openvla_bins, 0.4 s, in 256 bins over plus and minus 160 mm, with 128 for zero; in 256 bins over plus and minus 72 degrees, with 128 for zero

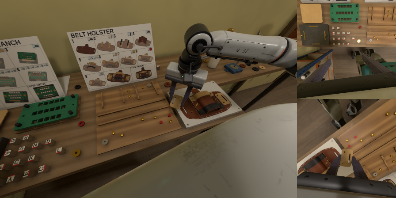R 127 4 493, 0 62 79, -90 -34 26, 44. L -378 99 126, 0 62 79, 90 -34 26, 128. Base. Head -25 52. Camera 474, 0 -62 -79

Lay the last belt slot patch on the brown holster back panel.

166 133 130 128 90 79 68 128 128 128 128 128 128 255 128 128 128 128 128
